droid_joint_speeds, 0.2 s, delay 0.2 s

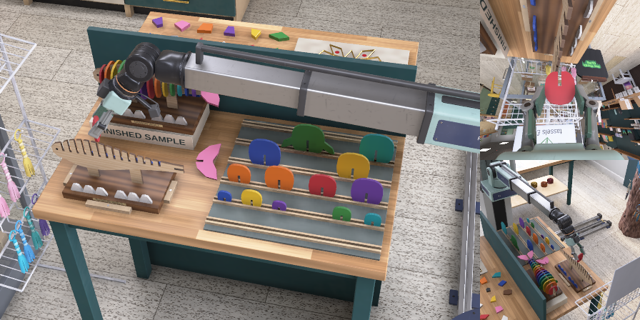R joints -1 94 241 240 9 -58 -15, 1121 46 206, 58 14 -80, -23 97 0, 52. Torso joints 654. Base. Camera 412 1236 1384, 20 -68 -70, -97 -25 -4

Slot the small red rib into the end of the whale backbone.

[-0.04, -0.07, 0.073, 0.073, -0.28, 0.08, 0.41, 0.55, 0.000, 0.000, 0.000, 0.00]
